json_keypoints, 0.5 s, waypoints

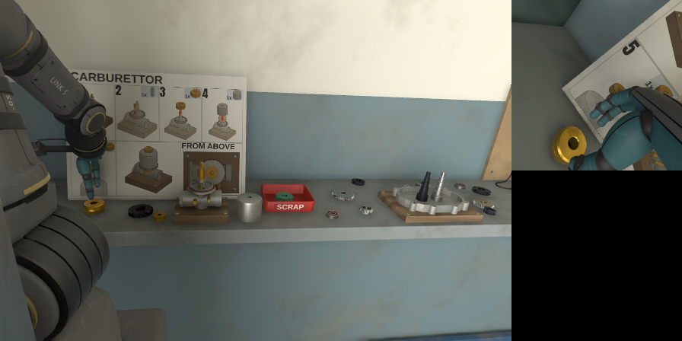R 471 91 56, 0 0 -100, 98 21 0, 49, tips 13 8 104, 20 70 105, 5 70 105. Base. Camera -227 -163 376, 92 -14 -36, -13 -99 6
{"arm": {"points": [471.9, 91.1, 175.6, 437.6, 83.6, 55.8, 505.2, 98.1, 55.4], "thumb": [12.6, 8.3, 104.5], "index": [20.2, 69.9, 105.1], "middle": [5.0, 70.1, 105.4]}, "base": [0.0, 0.0, 0.000]}

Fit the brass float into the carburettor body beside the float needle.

{"arm": {"points": [471.7, 90.4, 162.3, 435.3, 82.9, 42.4, 507.5, 98.4, 42.2], "thumb": [12.6, 5.3, 104.5], "index": [20.2, 73.9, 105.1], "middle": [5.0, 74.1, 105.4]}, "base": [-0.1, 0.0, 0.000]}
